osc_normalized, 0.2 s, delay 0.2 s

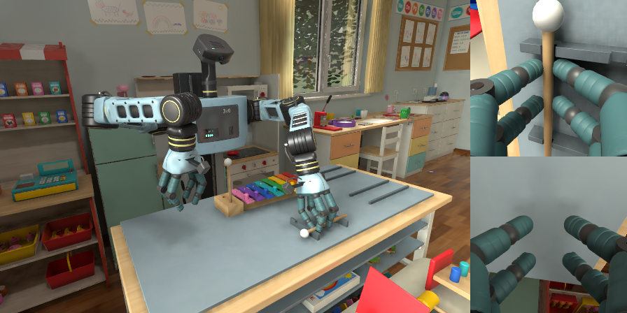R 500 -298 126, -13 -3 -99, 24 -97 0, 25, tips 19 -20 131, 19 21 131, -19 20 131, -19 -20 131. L 655 11 32, 35 0 -94, -94 0 -35, 6, tips 19 10 132, 19 -12 132, -19 -11 132, -19 11 132. Base. Camera 1058 -470 390, -83 48 -27, 51 86 -4

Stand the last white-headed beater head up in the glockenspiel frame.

[0.000, 0.000, 0.000, 0.000, 0.000, 0.000, 0.56, 0.000, 0.000, 0.000, 0.000, 0.000, 0.000, 0.000, 0.000, 0.000, 0.000, 0.000, 0.000, 0.001, 0.001, 0.066, 0.000, 0.000, 0.000, 1.00, 0.000, 0.000, 0.000, 0.000, 0.000, 0.000, 0.000, -0.006, -0.002, 0.000, 0.000, 0.000, 0.000, 0.000, 0.000]
